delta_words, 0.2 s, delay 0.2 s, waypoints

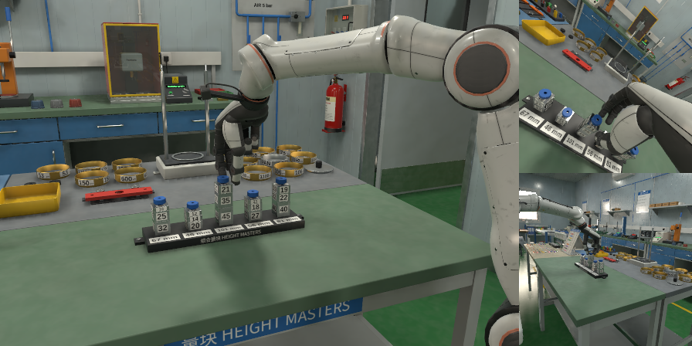R -62 294 969, 0 100 0, -37 0 93, 31, tips 22 42 176, 35 98 179, 9 91 178, -14 57 94, -30 55 85. Base. Camera 1219, 0 29 96, 100 -1 0

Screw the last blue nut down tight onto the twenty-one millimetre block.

R left 22 down 1 away 3 tipaway 1 close 4t500500500i498490498m500499500r500500500l500500500 B500500500
